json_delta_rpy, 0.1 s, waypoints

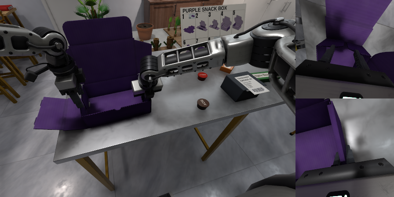R 510 -126 22, 36 0 -93, 2 -100 1, 10. L 508 122 90, 1 0 -100, 100 1 1, 60. Base. Camera 113 -22 441, 66 -20 -72, -28 -96 0

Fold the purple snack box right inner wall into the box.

{"right": {"position": {"x": 0.4, "y": -3.7, "z": -18.8}, "rotation": {"roll": 0.3, "pitch": 1.0, "yaw": -0.5}, "grip": 0.15}, "left": {"position": {"x": 0.4, "y": 0.3, "z": -8.8}, "rotation": {"roll": -0.2, "pitch": 0.6, "yaw": -0.1}, "grip": 0.55}, "base": {"forward": 0.1, "left": 0.0, "turn_left": 0.0}}
